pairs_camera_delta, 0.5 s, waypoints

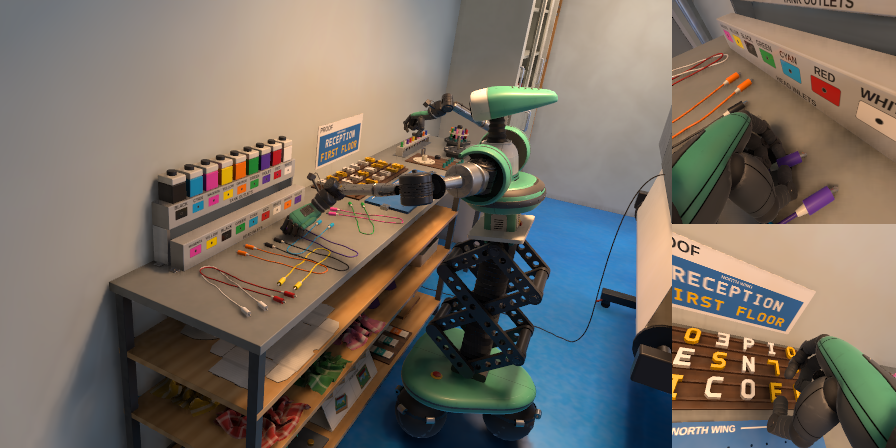R 328 -396 2374, -35 86 37, -58 -51 63, 12, tips 17 28 107, 17 66 108, 6 43 75, -10 41 66, -22 39 60. L -156 33 1837, -35 71 61, 73 -21 65, 1, tips 17 -35 105, 18 -59 108, 6 -43 66, -9 -40 59, -21 -39 54. Base. Camera 756, 9 -92 -39

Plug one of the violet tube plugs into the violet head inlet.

R: position x=+0 y=+0 z=+0 thumb thumb_x=+0 thumb_y=+0 thumb_z=+0 index index_x=-1 index_y=+0 index_z=+0 middle middle_x=+0 middle_y=+0 middle_z=+0 ring ring_x=+0 ring_y=+0 ring_z=+0 little little_x=+1 little_y=+0 little_z=+0 | L: position x=+11 y=-41 z=-9 grip=-1 thumb thumb_x=+4 thumb_y=-26 thumb_z=-18 index index_x=+6 index_y=+24 index_z=-19 middle middle_x=+0 middle_y=-1 middle_z=-2 ring ring_x=-1 ring_y=-2 ring_z=-2 little little_x=+0 little_y=-1 little_z=-2 | base forward=+0 left=+0 turn_left=+0.0
